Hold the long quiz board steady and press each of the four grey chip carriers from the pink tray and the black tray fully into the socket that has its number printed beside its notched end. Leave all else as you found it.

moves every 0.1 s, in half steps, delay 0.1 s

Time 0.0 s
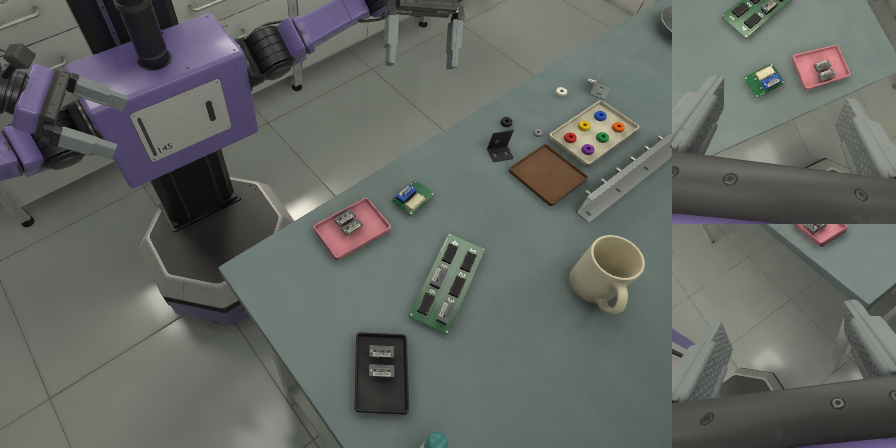C557 R413641385584555506508498400094e305666371 L533635414497566425401488494094e523662509

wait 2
R500502500e497498500 L500502500e502498504
Re493494502 Le502496507
Re489490504 Le502492513
Re488488505 Le501490514
Re486486507 Le503486515
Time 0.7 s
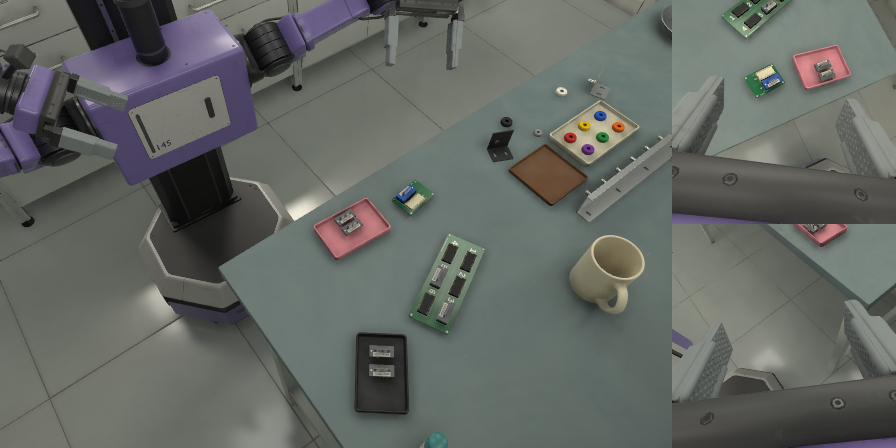C557 R413641385584555506508498400094e303665372 L533635414497566425401488494094e524661511

Re485484508 Le501486517
Re485482508 Le501484517
Re485482508 Le500482518
Re484480510 Le500480518
Re485480511 Le499480517
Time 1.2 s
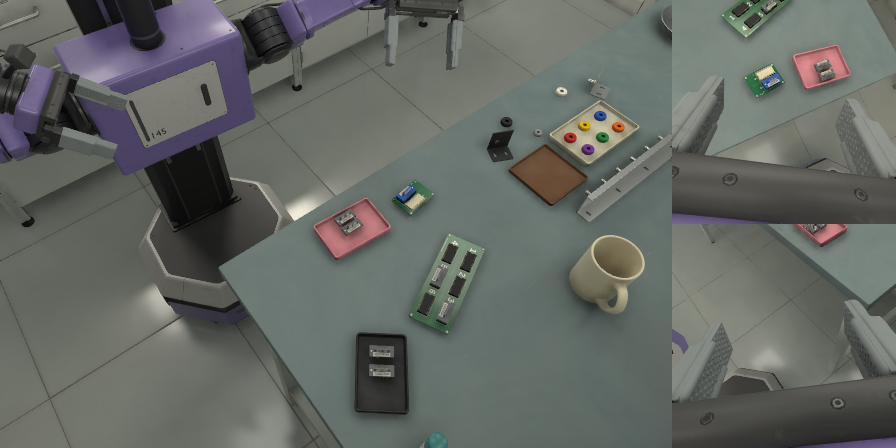C557 R413641385584555506508498400094e300661373 L533635414497566425401488494094e524657515

Re488482511 Le498482514
R500498500e489486509 L500498500e498486512
R500498500e492488506 Le498488509
Re496490505
hold
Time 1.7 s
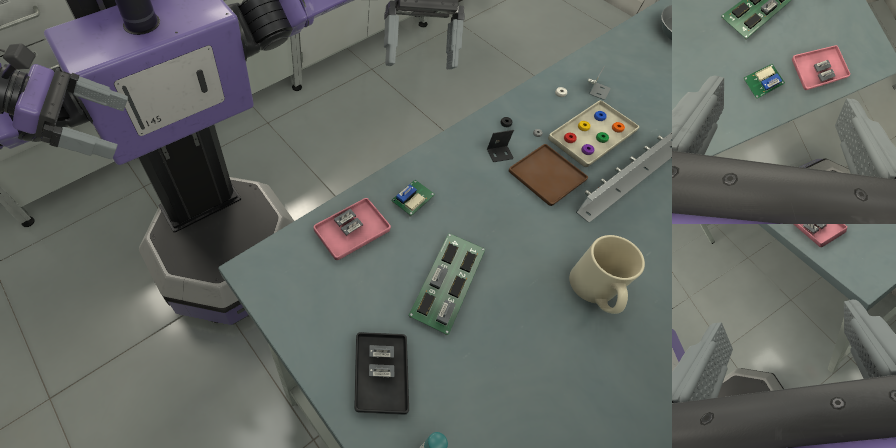C557 R413641385584555506508498400094e298658375 L533635414497566425401488494094e524654517

hold
hold
hold
R500490500e500490500 L500490500e500490500
R500474500e500476500 L500474500e500476500
R500456500e501458498 L500456500e501458498
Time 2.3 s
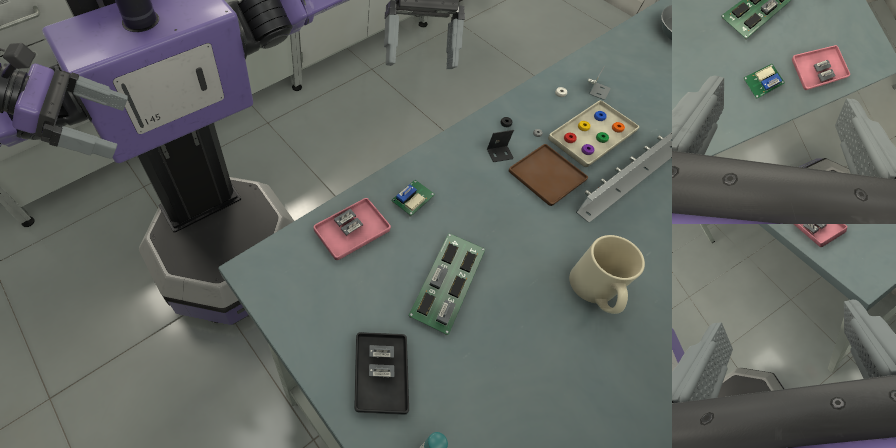C557 R413640385584555506508498400094e298656375 L533634414497566425401488494094e524652518

R500442500e503446497 L499442502e500446497
R500440500e503444497 L499440502e500444497
R500446500e501448498 L500446500e501448498
R499450502e500452500 L500450500e500450500
R500450500e500452500 L500450500e500450500
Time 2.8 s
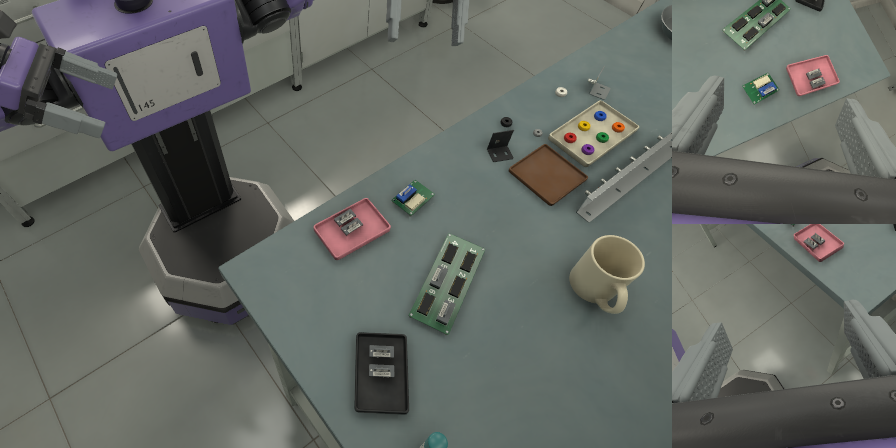C557 R413627385584555506508498400094e298644375 L533622414497566425401488494094e524641517

R500452500e500452500 L500450500e500452500
R500456500e499454502 L500456500e500456500
R500468500e496462505 L500468500e499462504
R500482500
hold
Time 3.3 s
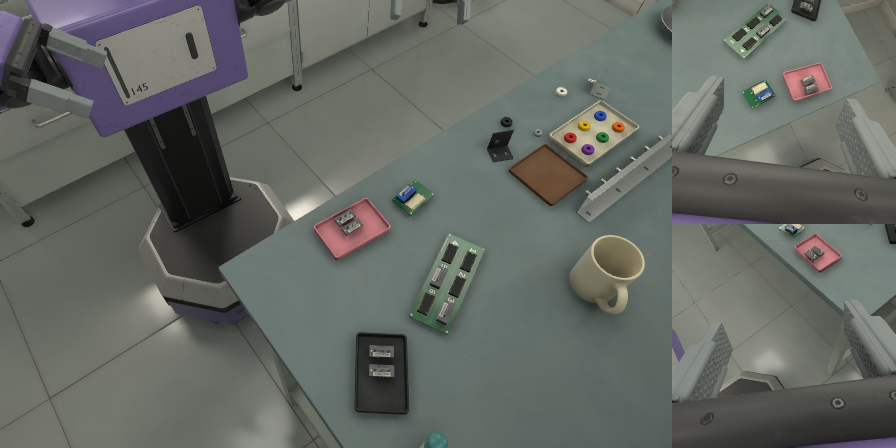C557 R413619385583555506508498400094e298635375 L533613414497566425401488494094e524631518

hold
hold
hold
hold
R515516492499500510500 L503512484500504500500
R533534483499502520492 L507528464501508498492
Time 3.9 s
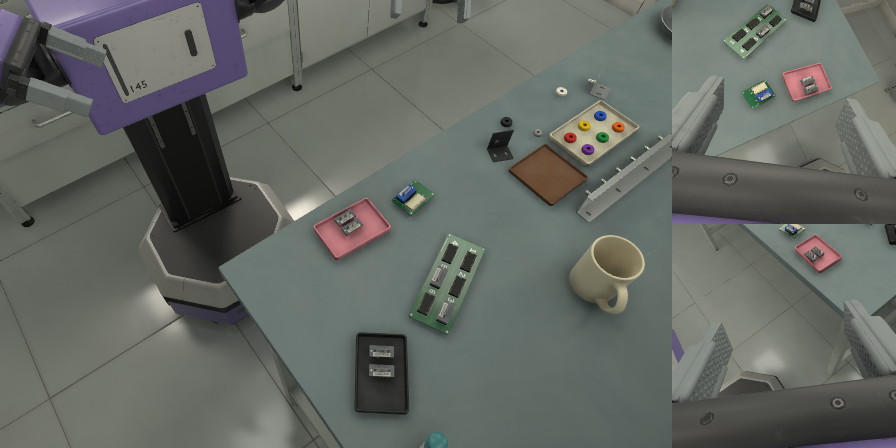C557 R413619385583555506508498400094e298635375 L533613414497566425401488494094e524631518

R554558470498502530500 L512550439503512497500
R569574461499502533500e564438449 L516562425503516497500
R579584456499502533500 L518570416501518496500
R583590455498504527500 L518576410501520496500
R584592453499504520500 L519578406500520494500
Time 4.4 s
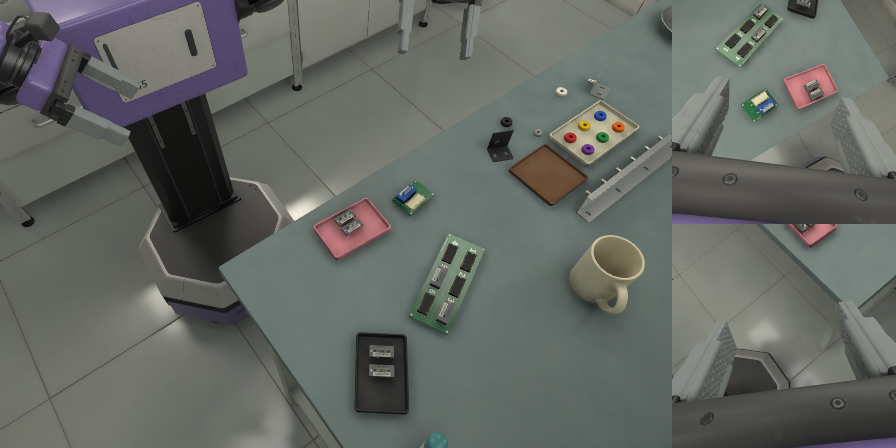C557 R427633377569572505508499400086e312621364 L536625399490568427401490504086e526628510

R584592450 L519580406500522494500
R584592450500502500500 L519580406500522494500
R582592449501502490500 L519580406501520496500
R582592449501504480500 L517578405500520494500
R581590451502504470500 L517578405500520494500
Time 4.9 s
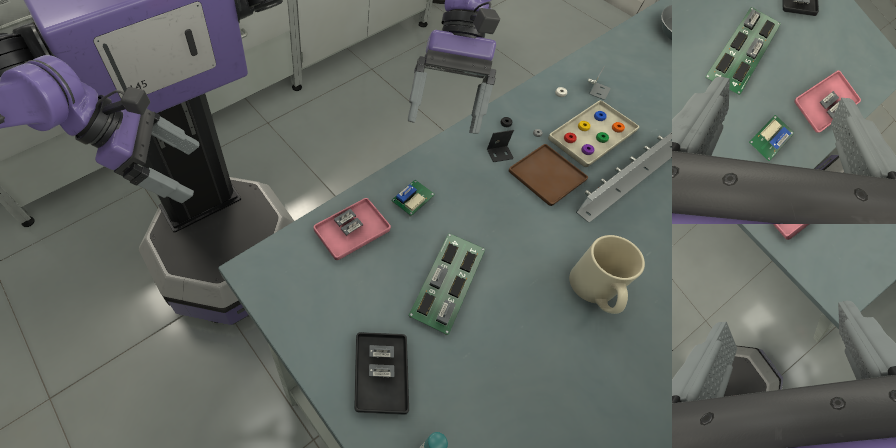C557 R445653367566575504506500400086e326620356 L540643379481569430402494521086e529624494

R577584452503504463500 L517578405500520494500
R567574457502502460500 L520578405500520494500
R554560464503502463500 L519578406500520494500
R538544474500502469500 L518578408498520496500
R522526487500502479500 L517572415498518496500
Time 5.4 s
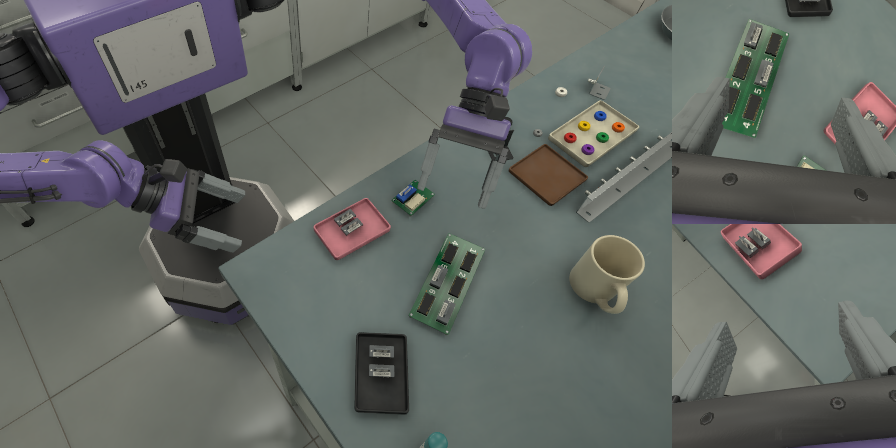C557 R461670357583556504504500400086e332630351 L544660358472570435407497536086e528627469

L516564422498516496500
L513550438498512496500
L509538452498510496500
L505522473
R500498500
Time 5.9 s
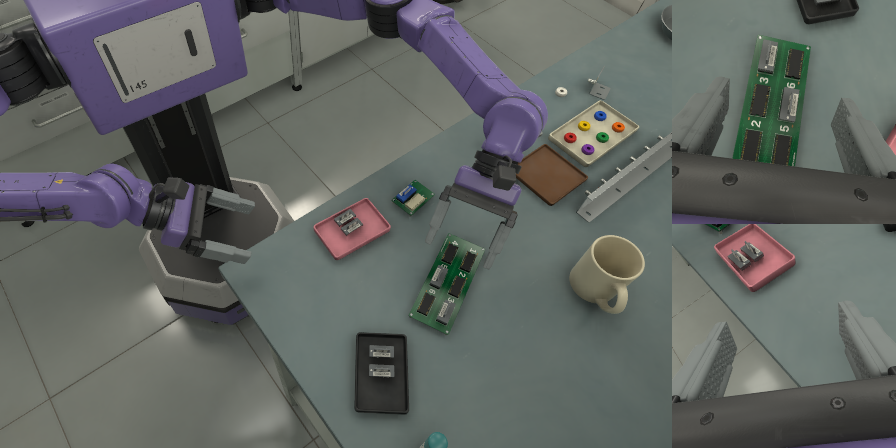C557 R462673356587550503504500400086e332632351 L546672343467571438411499546086e520634449

hold
hold
hold
L495520493
L490540487
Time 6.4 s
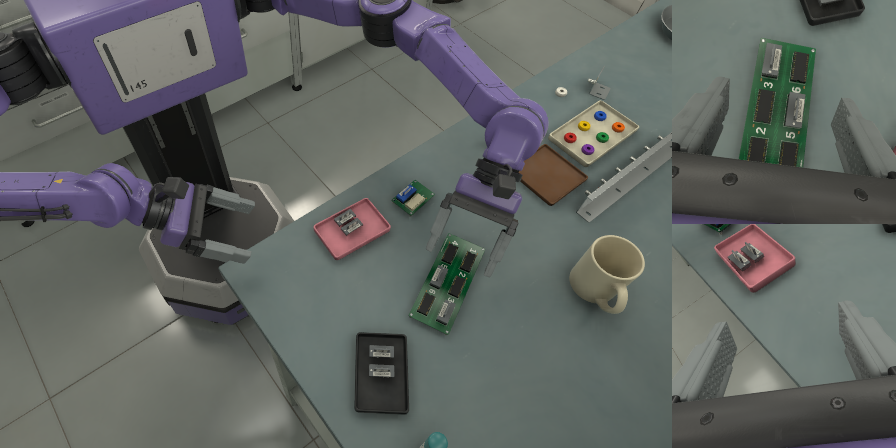C557 R463673356587550503504500400086e332632351 L547673343467571437411500547086e520635448

L489558485
L493556489
L497546495
L497532497
L497524500
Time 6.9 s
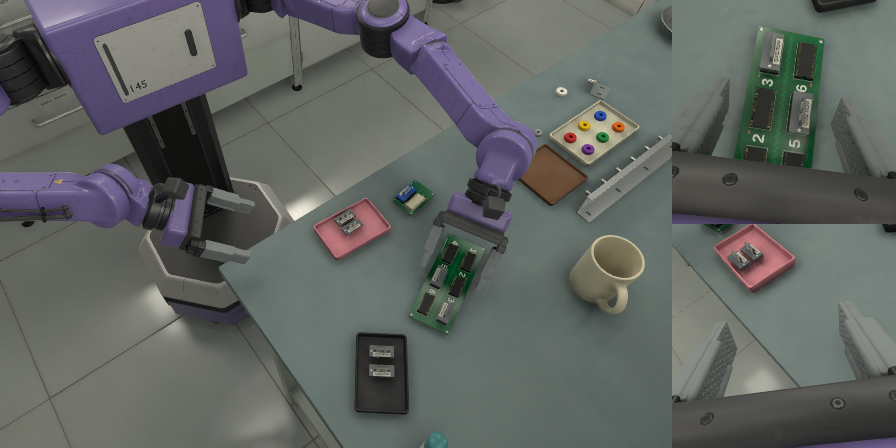C557 R463673356587550503504500400086e332632351 L545684340467571437412500547086e519640446

L500518500
L500514500
hold
hold
R500500500
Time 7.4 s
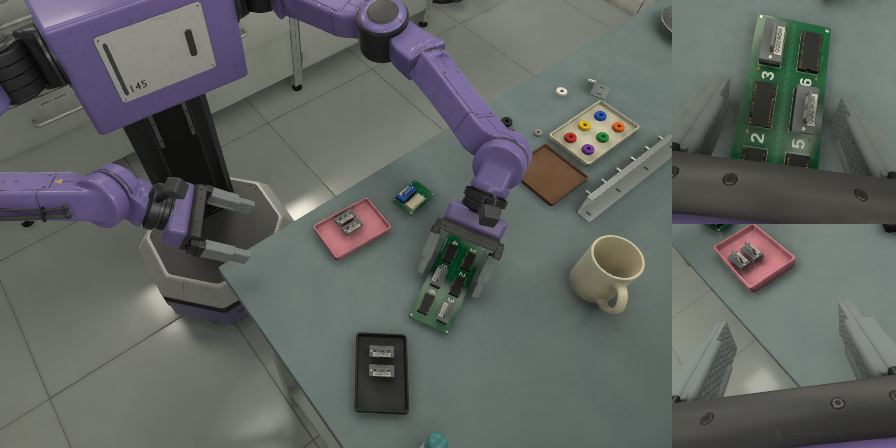C557 R463673356587550503504500400086e332632351 L545687340467571437411500547086e519641446

L502498501500500500460
L500498500500502500460
L500498500500502500460
L500500500500500500490
L502500501500500500490
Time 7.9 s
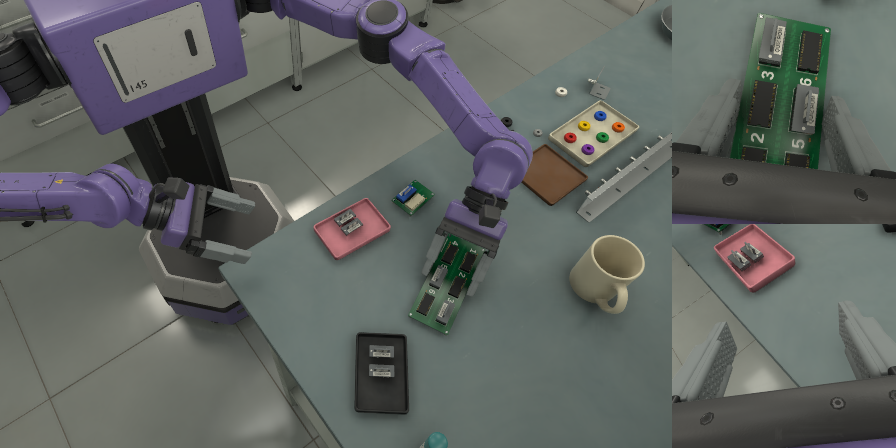C557 R463673356587550503504500400086e332632351 L545687340467571438412500547070e519642445

L502500501500500500490
hold
hold
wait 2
L497480500500494500500
L493464499500486500500
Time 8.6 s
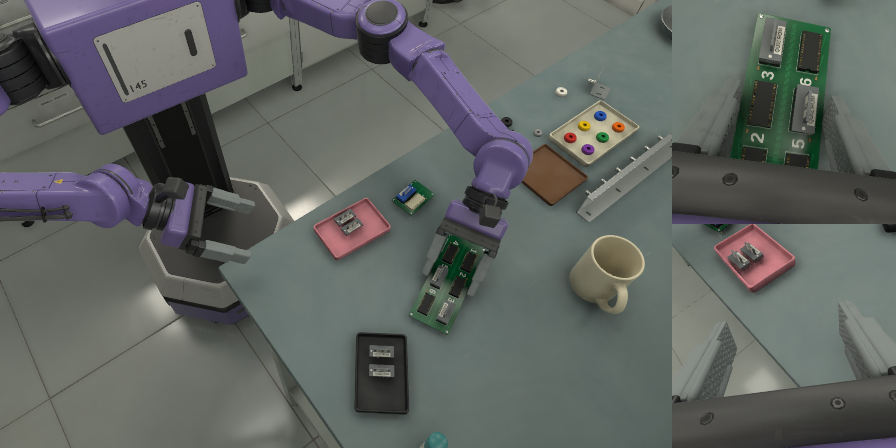C557 R463673356587550503504500400086e332632351 L545687340467571438412500547069e519641446

L484456497501468498500
L474462497501450498500
L465470494500436500500
L461474496497430500500e508420546
L460480495499430502500
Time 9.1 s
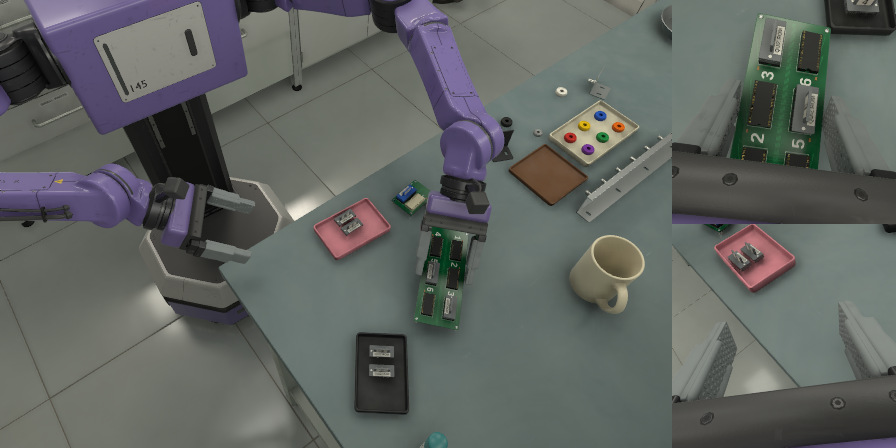C557 R463673356587550503504500400086e332632351 L540679339493571430401501511069e525630459

L461482496499430502500
L463486497500430503500
L462490499499424502500e436410454
L459494499500416500500e424426436
L457496498500410500500e414444419
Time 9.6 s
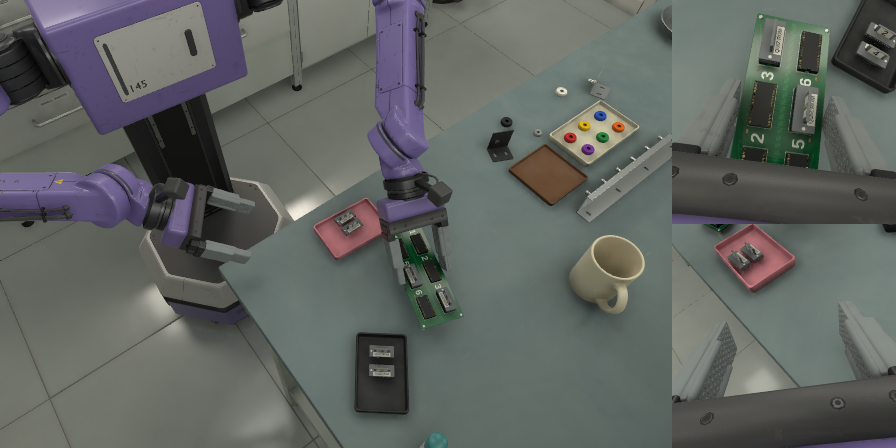C557 R463673356587550503504500400086e332632351 L531677339530571436410500457069e514609453

L456500497498408499500
L454506498498408499500
L453512500498408499500
L450518500500410500500
L449524502502412501500
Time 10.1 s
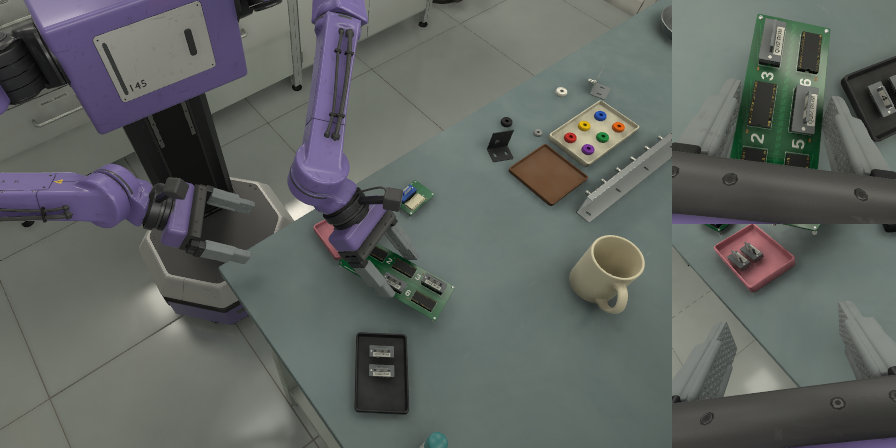C557 R463673356587550503503500400086e332632351 L522678338564570469457500410069e493607433

L452526501502424501500
L456526502499436502500
L466528503499454502500
L477528502499470502500
L487528502502484501500
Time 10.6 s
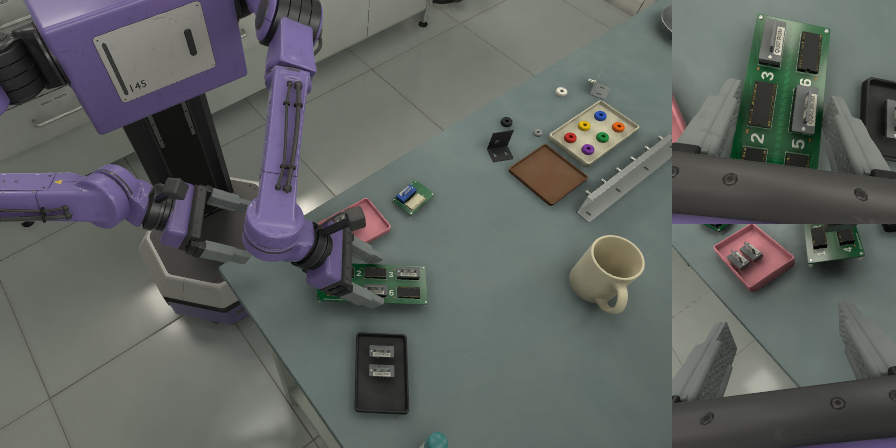C557 R462673356587550503503500400086e332632351 L514684339571571500501500400069e478621419

L494524500
L497516500
hold
hold
hold
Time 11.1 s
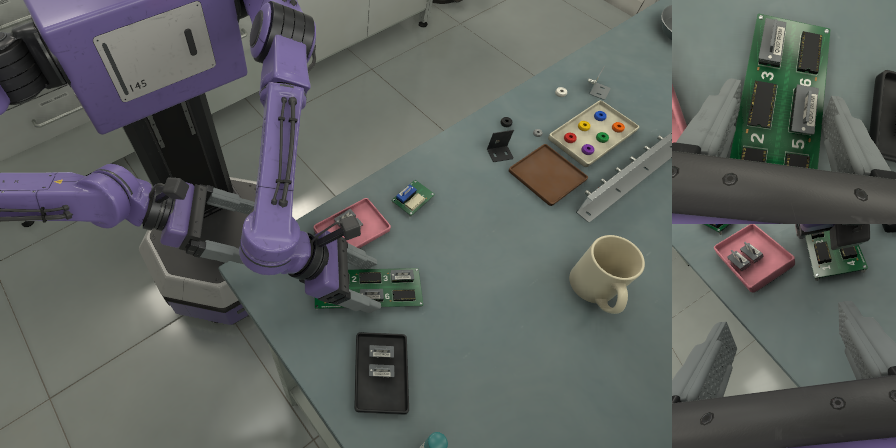C557 R463673356587550503504500400086e332632351 L513687339571571503504500400069e476625418

hold
L502502501500500500517
hold
hold
hold
L500496500
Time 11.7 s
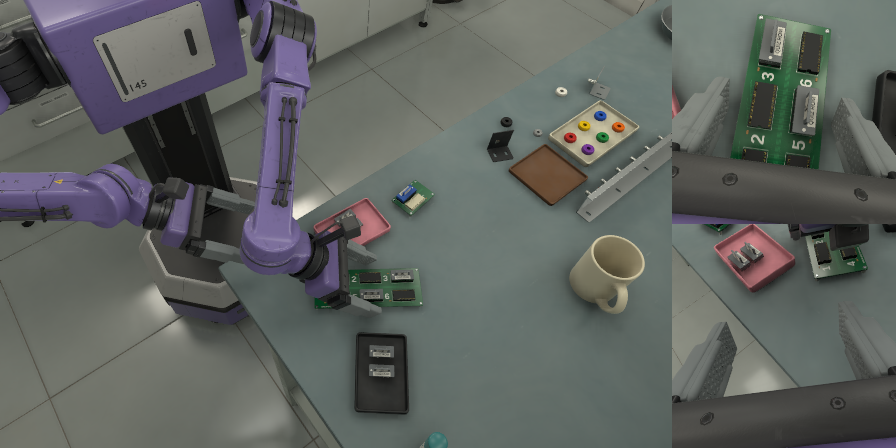C557 R463673356587550503504500400086e332632351 L514687339571570503504500400086e477625418

L500482500
L499464502
L496452505500502503500
R503500500 L494450513499508507500
R520500486 L489464532500520518500
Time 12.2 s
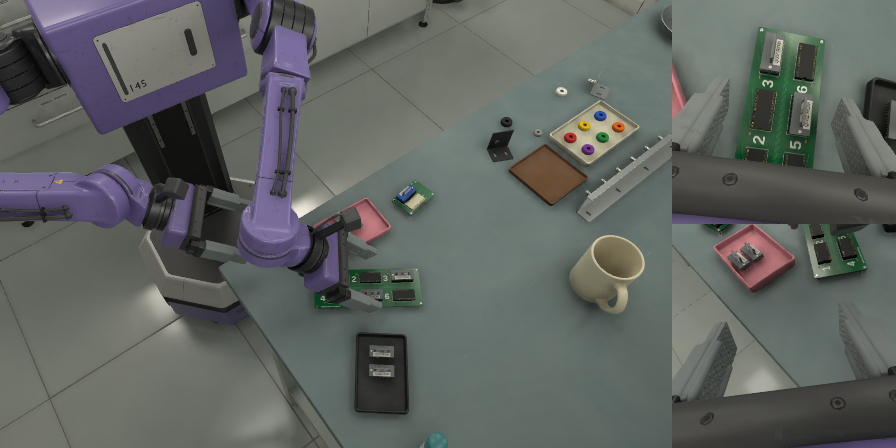C557 R463673356587550503504500400086e332632351 L513680339570572502502500400086e478619420

R543500471 L480478554501532530460
R570502454 L471492575506546542460e596404600
R587504443 L463496587508552549461
R594506435 L457498592514556551500
R589506434 L454498592517556551500
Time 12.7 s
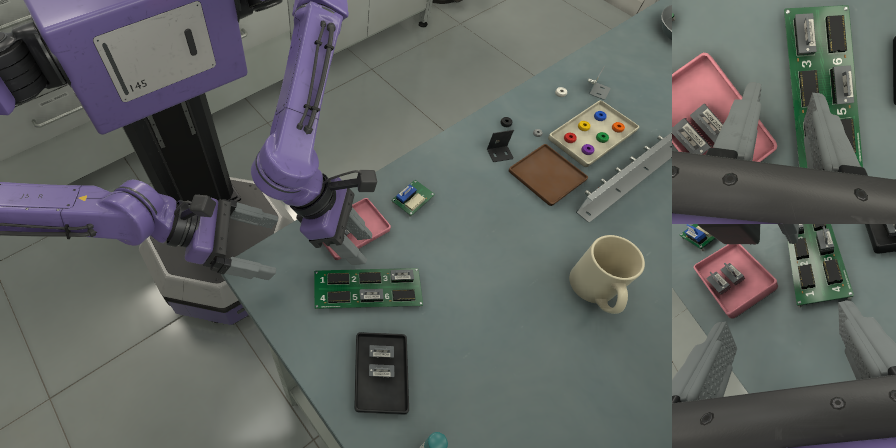C557 R477673346586550503504500400086e347632347 L507677355544589486470500405033e497601440

R575508445 L458500585519554545500
R556506458 L462502576519548540500
R531504476 L470504561520538530500
R513502488 L476504547518528523500
L487502528511518515500
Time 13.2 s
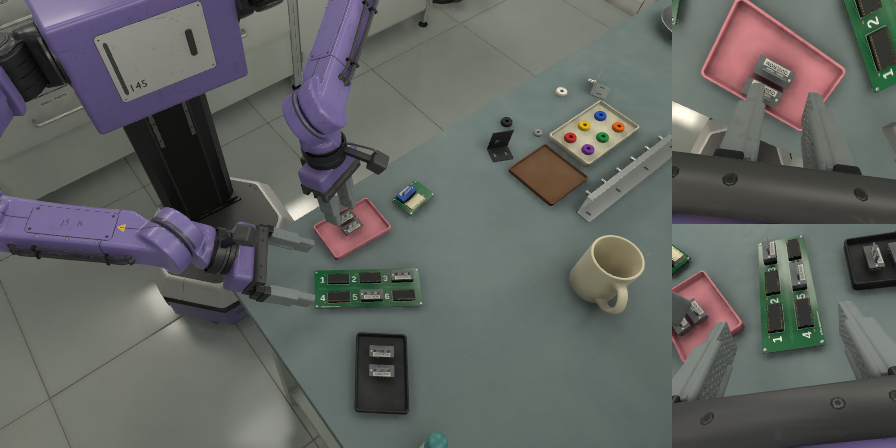C557 R488675338586550503504500400086e358636346 L499677370514598489439500420033e510601455

L493502515
hold
hold
hold
R507516501 L508504494505510504500
R517534501 L520510488509520508500
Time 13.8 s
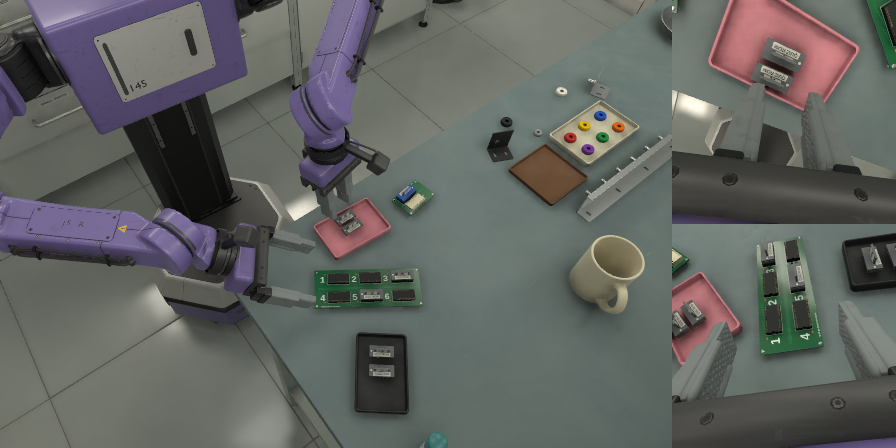C557 R489675338587550503504500400086e358636346 L498678372510599491436500423033e512602456

R523548504 L531516482514530512500
R521548502 L538520480514534514500
R513536500 L530528483511528512500
R507528501 L516532490508518506500
R503520500 L505532497
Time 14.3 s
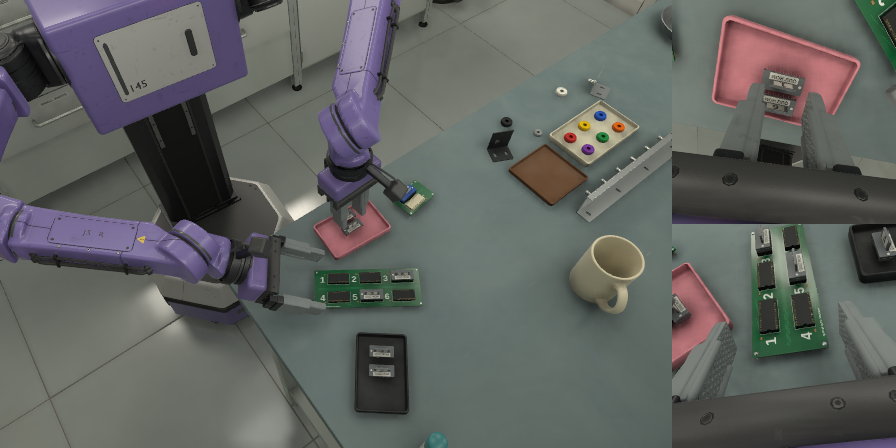C557 R493684338586550503504500400086e363641347 L505682369500600499422500438033e512608450

R500518500 L501524498
L503516500500500500500
R500506500
L500502500
hold
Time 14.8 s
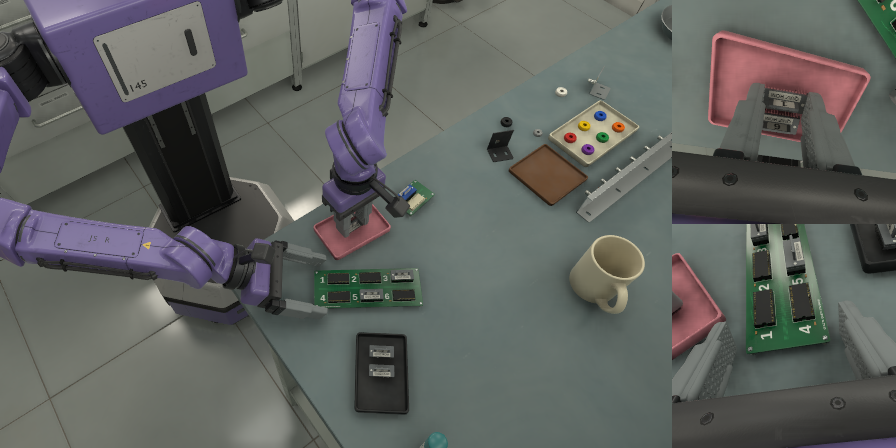C557 R493687338587550503503500400086e363642347 L505686368500600500420500440033e512610449

R499500502500500500479 L499500502500500500467
hold
hold
hold
hold
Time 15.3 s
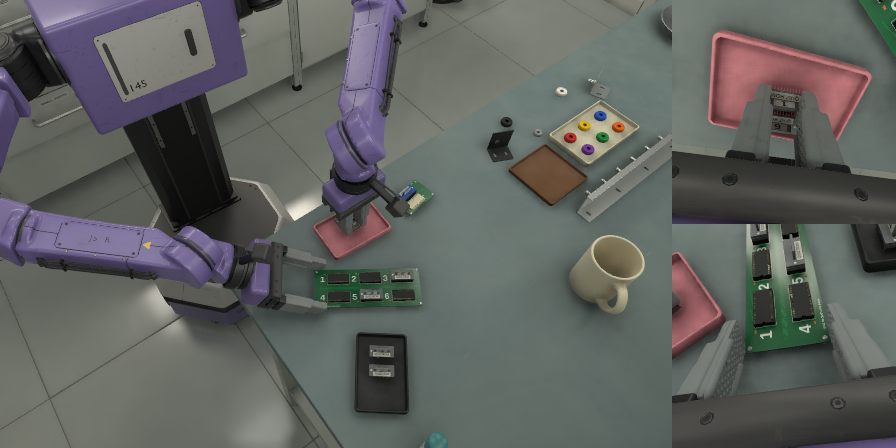C557 R493687338587550503504500400069e363642347 L505686368500600500420500440023e512610449

hold
L500482500
L500466497500502500500
L496454486500510500500
L493456471500520500500
L487466444500538500500
L483474421500554500500
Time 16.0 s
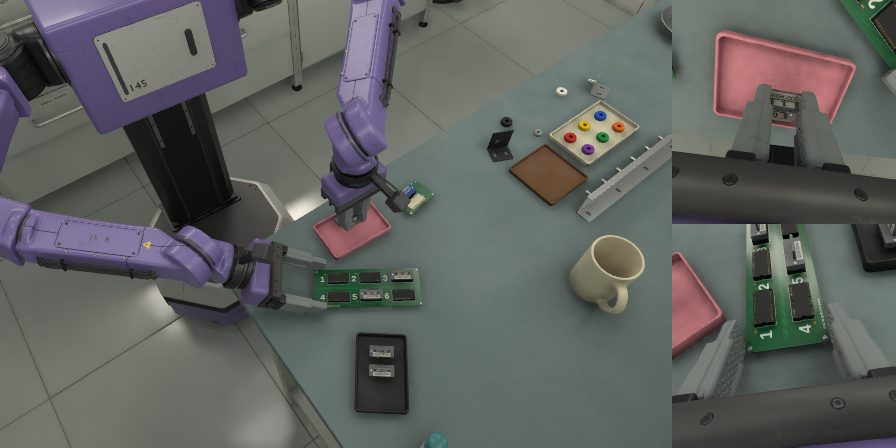C557 R493687338587550503503500400069e363642347 L505679365500600500416500446023e509608446

L479486407500562500500
L478490405498564499500
L479498419498556499500
L485506437498544499500
L491518461498528499500
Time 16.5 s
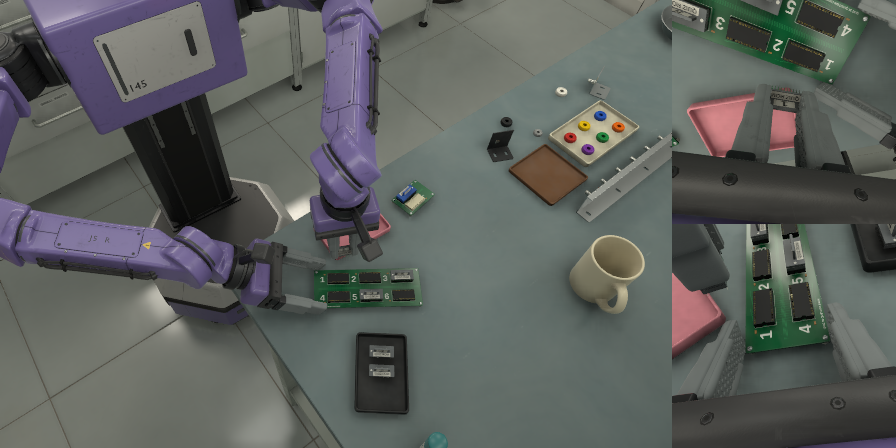C557 R493687338587550503504500400069e363642347 L500676347500600501401500487023e495616429

L497526479
L499530492498506499500
L500528497
hold
L500508500
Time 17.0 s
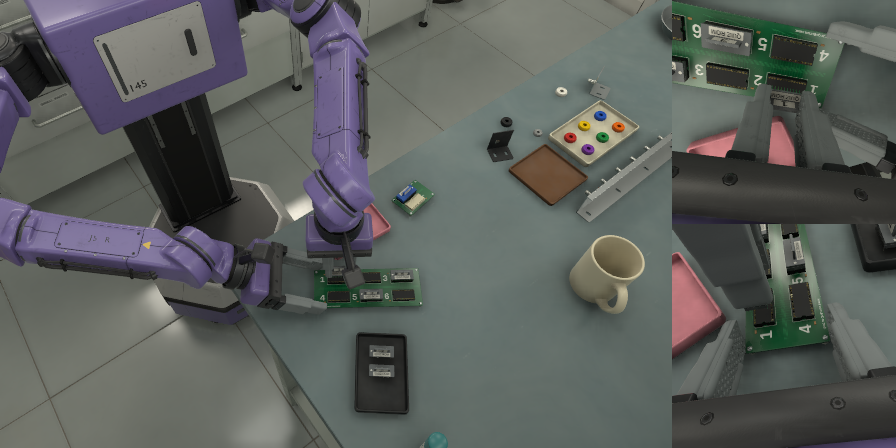C557 R493687338587550503503500400069e363642347 L499682343501600500400501497023e494620426

hold
hold
hold
L499502502500500503500
L497506500
L497508500
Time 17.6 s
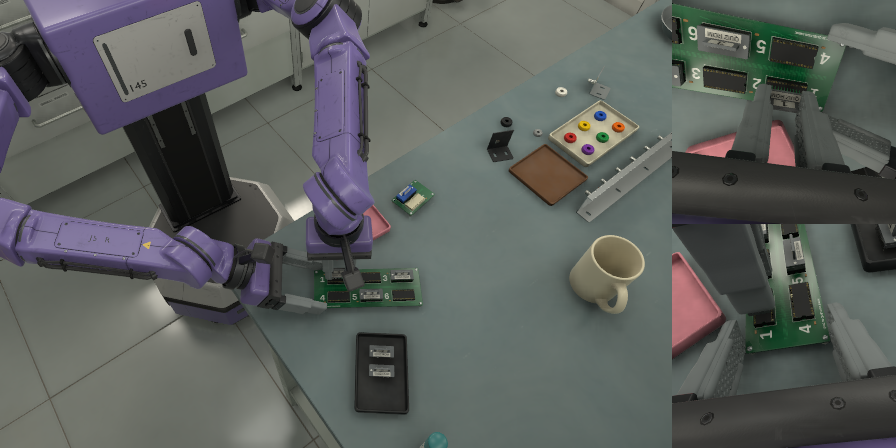C557 R493687338587550503504500400069e363642347 L499683343500600500400500497023e494621426

L498508499
L500508500
L500510500
R501500498 L500516500
R503502497 L501522498
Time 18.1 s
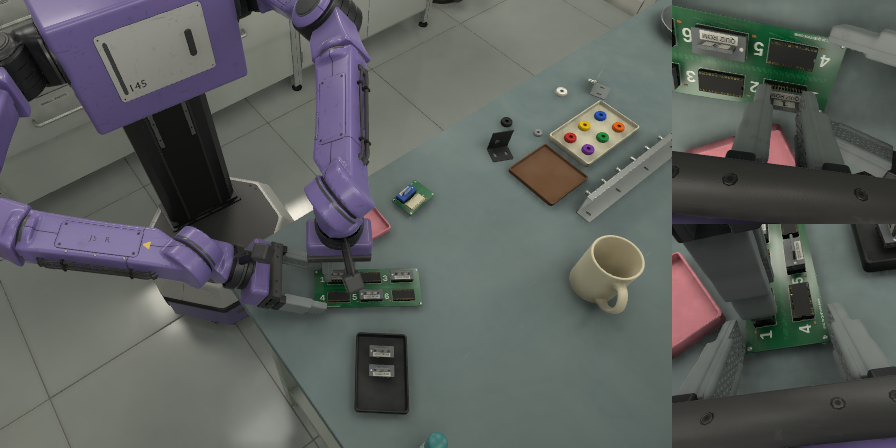C557 R493687338587550503503500400069e363642347 L499684343500600500400500497023e494621426

R504502495 L501530498
R504504495 L501534498
R505504494 L503532497
L501528498
hold
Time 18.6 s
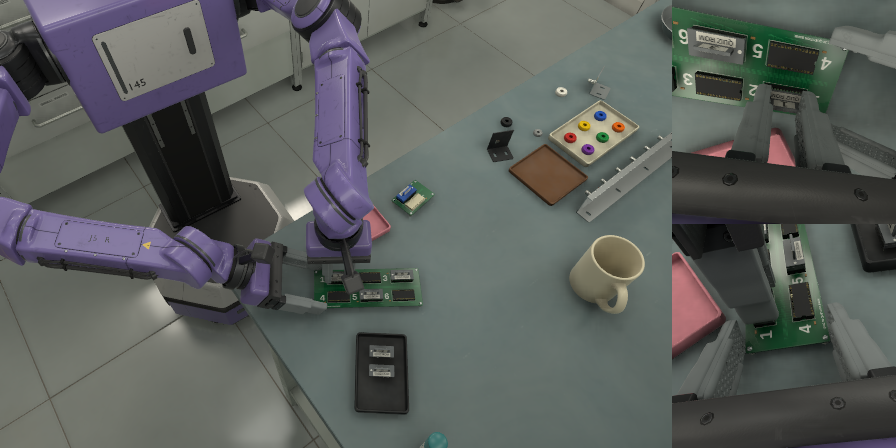C557 R493687338587550503504500400069e364643347 L499686343500600499400500497024e494623426

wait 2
R503502497 L501512498502500501500
R500500500 L500500500
L500498500500500500500
L500498500500500500510
L499498502499500502506
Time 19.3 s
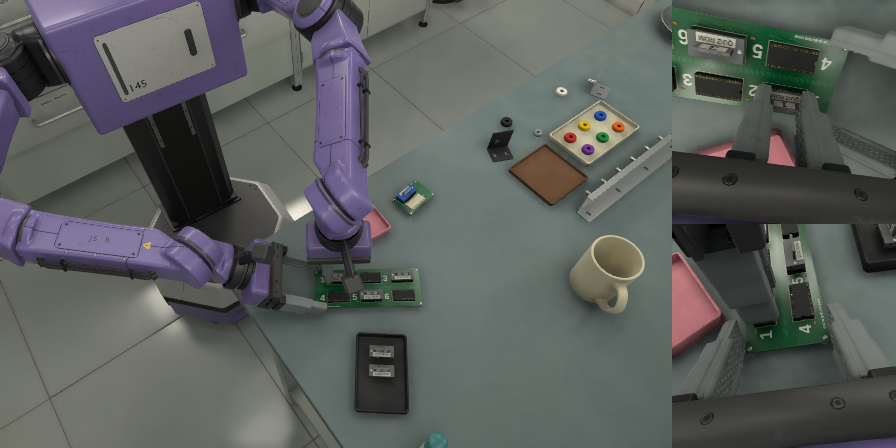C557 R493687338587550503504500400069e363642347 L499686343500600499400500497025e495622427

L499496502
L500482503
L502468510498496499500
L504468532494482498500
L507478560490464497504
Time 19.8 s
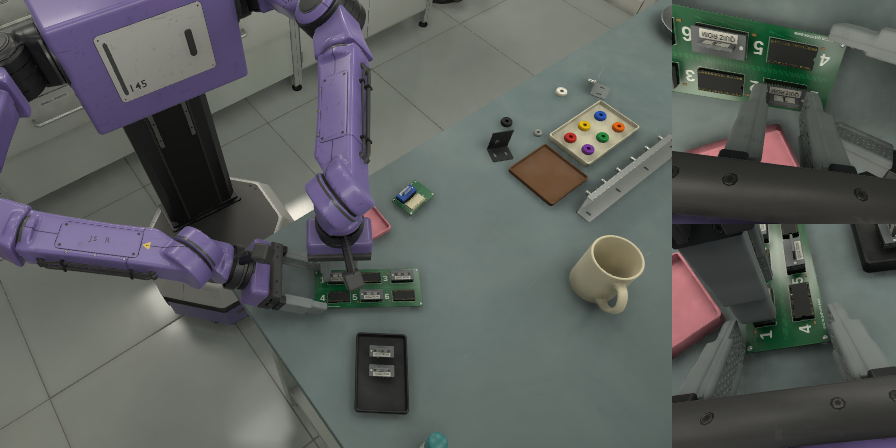C557 R493687338587550503504500400069e363642347 L499682343500600498400500495029e497618429

L510486590484448497500e579432605
L510490606483440496500
L508492609481440495500
L504496600484444494500
L504498582487454494500
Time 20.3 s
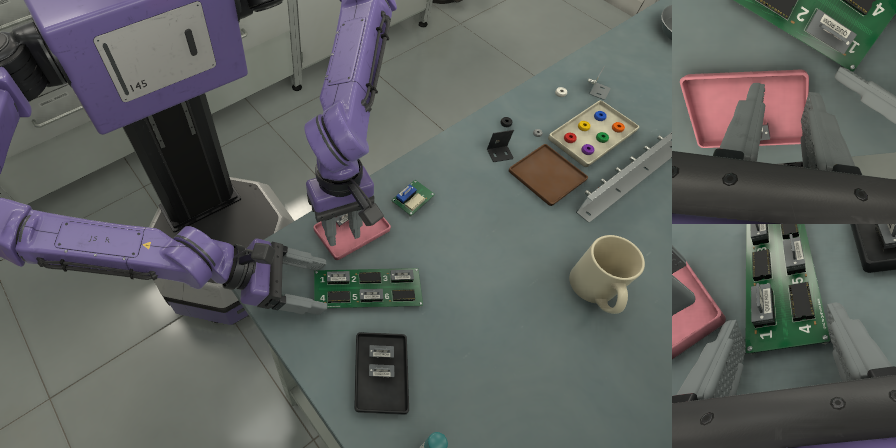C557 R493687338587550503503500400069e363642347 L501679363507599486410500457033e512605453

L504500564491466495500
L503500537497480497500
hold
hold
hold
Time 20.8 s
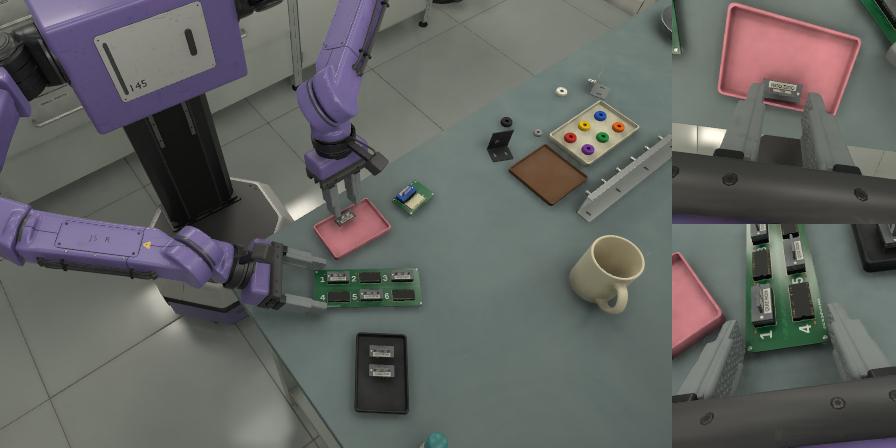C557 R493687338587550503504500400069e363642347 L502679373512598483420499440033e515602461

hold
L504504495492500494500
L509510489485500487500
L510518488482500485500
L509524489485500487500
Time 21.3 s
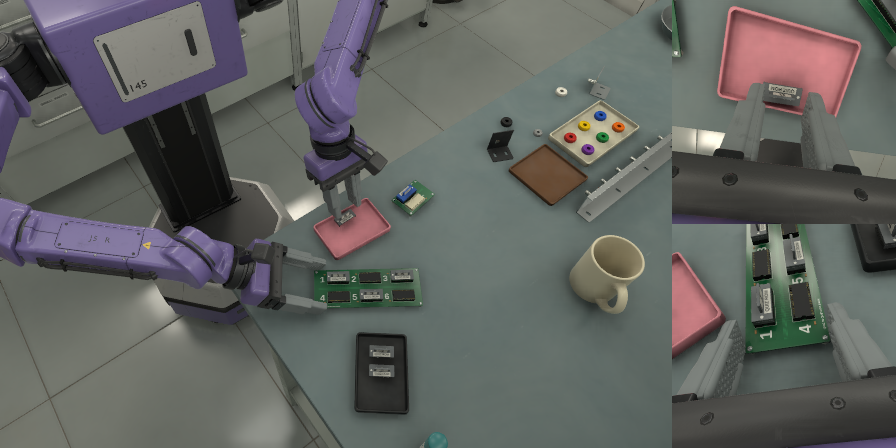C557 R493687338587550503504500400069e363642347 L503680372517596478420500440033e515602462

L505526494490500494500
L503524497
L500516500
L500508500
hold
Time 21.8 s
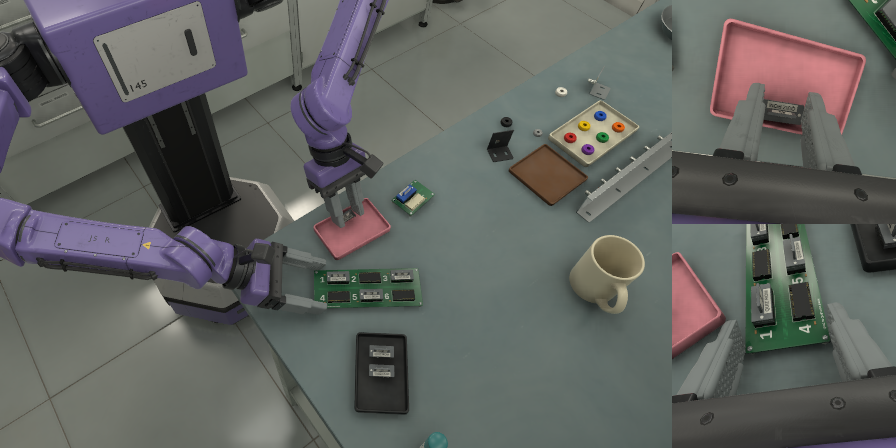C557 R493687338587550503504500400069e363642347 L503685371520594472420500440033e515604461

hold
L500500500500500500467
hold
hold
hold
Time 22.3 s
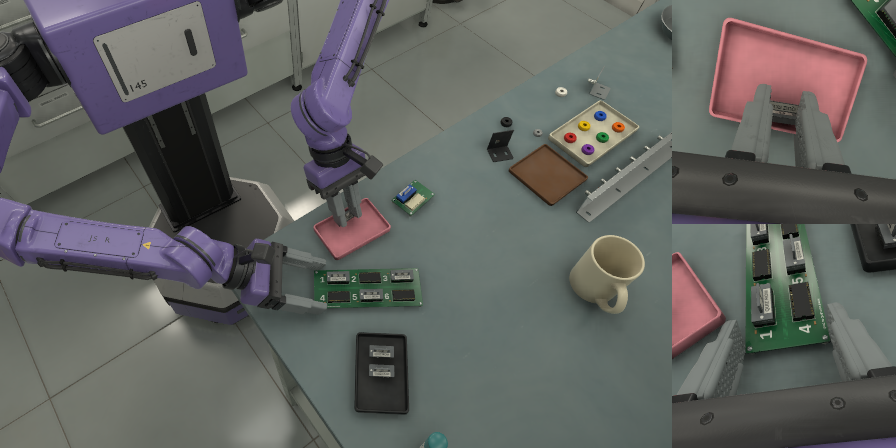C557 R493687338587550503503500400069e363642347 L503685371520594472420500440023e515604461

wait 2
L500482500
L500464497
L509452484500506500500
L521458466501516498500
L539470436500528500500
L552480413500538500500
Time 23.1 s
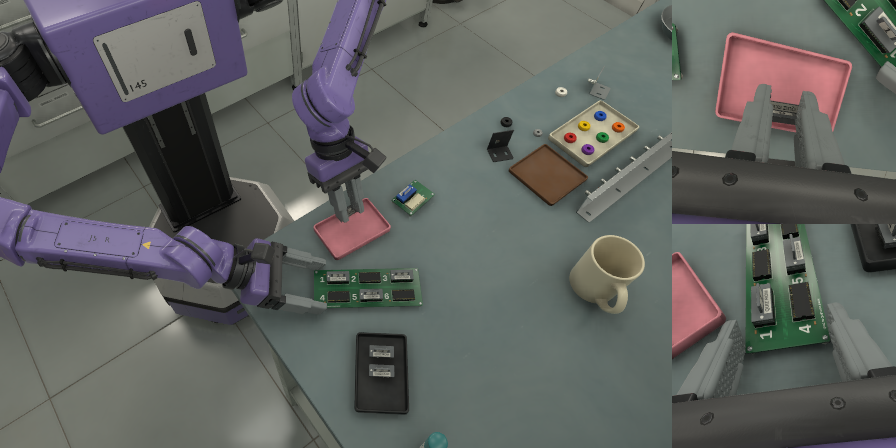C557 R493687338587550503503500400069e363642347 L505678368519594472417500445023e515603460

L561486397500546500500
L564488389498550499500
R500498500 L564492389497550500500
L562496395497548500500
L555500410497542500500
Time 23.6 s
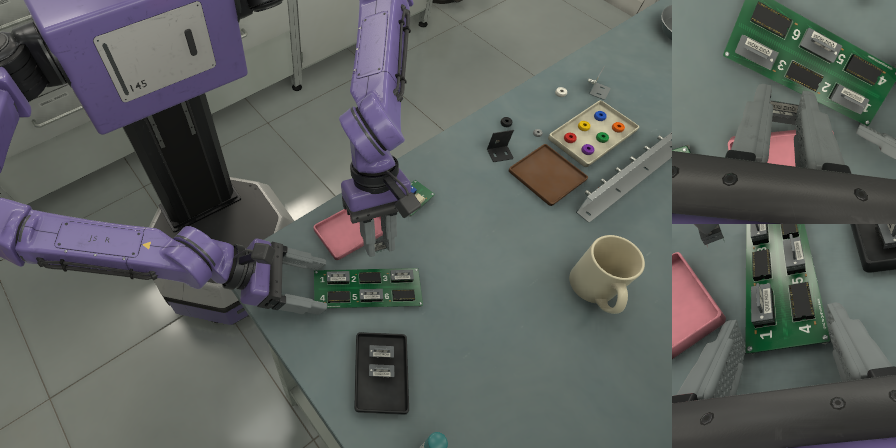C557 R493687338587550503503500400069e363642347 L519675345507594468403500477023e511614444

L544504430497534497500
L529514454497522497500
L515524473498512499500
L507530488
L501530496
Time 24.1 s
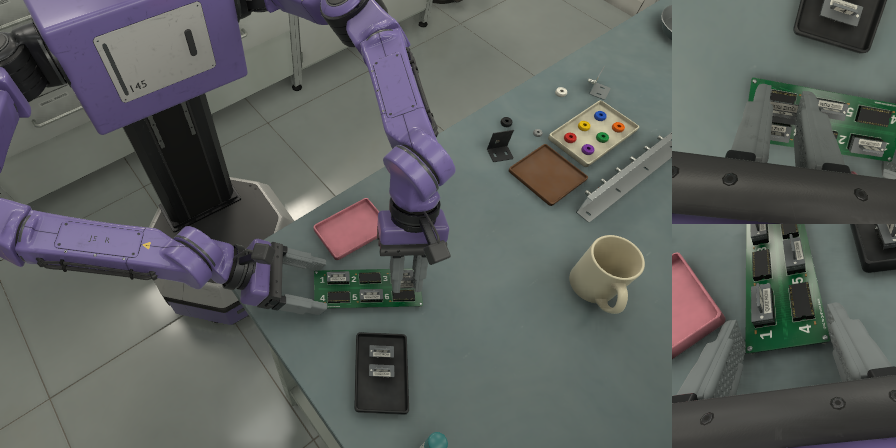C557 R493687338586550503503500400069e363642347 L526678333501594466400500497023e504625432

L500520500
hold
hold
hold
L502504501
L502510501
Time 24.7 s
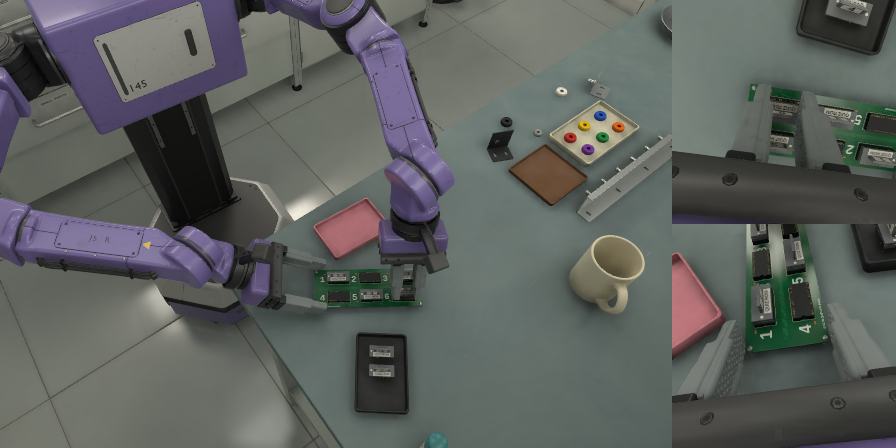C557 R493687338586550503503500400069e363642347 L526681332501594466400500497023e505626432

L500514500498502499500
R500500500 L500514500
R501502498 L500518500
L501524498500500500500
R504504495 L501530498
